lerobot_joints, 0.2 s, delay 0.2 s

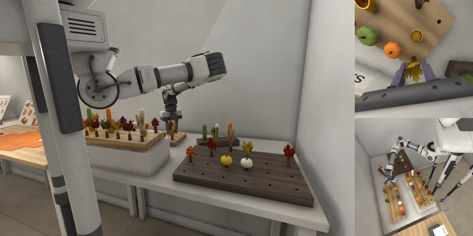R joints 29 99 -104 112 -87 73 11, 658 191 81, 0 1 -100, 93 -36 0, 39. Torso joints 676. Base. Camera 49 -531 382, 65 72 -23, 73 -68 -5
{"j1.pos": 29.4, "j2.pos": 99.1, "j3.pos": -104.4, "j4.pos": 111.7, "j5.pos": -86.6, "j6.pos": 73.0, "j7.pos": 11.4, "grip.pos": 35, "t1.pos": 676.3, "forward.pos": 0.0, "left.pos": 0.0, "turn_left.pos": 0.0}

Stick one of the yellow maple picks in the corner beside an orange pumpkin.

{"j1.pos": 29.4, "j2.pos": 99.0, "j3.pos": -104.4, "j4.pos": 111.7, "j5.pos": -86.6, "j6.pos": 73.0, "j7.pos": 11.4, "grip.pos": 49, "t1.pos": 676.2, "forward.pos": 0.0, "left.pos": 0.0, "turn_left.pos": 0.0}
